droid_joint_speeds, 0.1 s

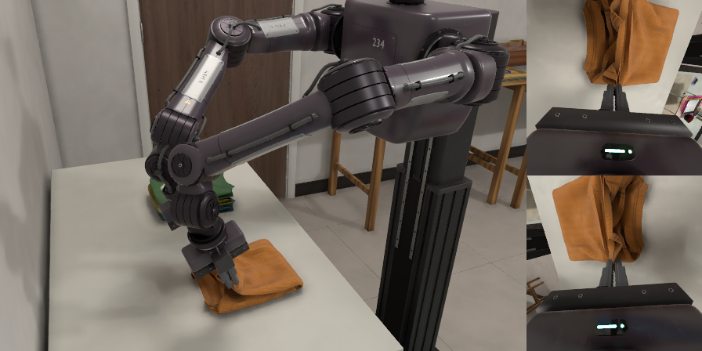R joints 92 0 -126 55 -65 41 59, 508 -24 80, -34 12 -93, 94 0 -34, 4. L joints 94 15 -127 65 -66 38 52, 509 126 80, -34 -13 -93, -94 0 35, 3. Torso joints 755. Base. Camera 774 839 685, -38 -81 -44, -91 42 1

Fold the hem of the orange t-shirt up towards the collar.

[-0.20, -0.23, -0.23, -0.48, 0.08, 0.20, -0.14, 0.99, -0.20, -0.21, -0.12, -0.43, 0.07, 0.11, -0.13, 0.99, 0.000, 0.000, 0.000, 0.00]
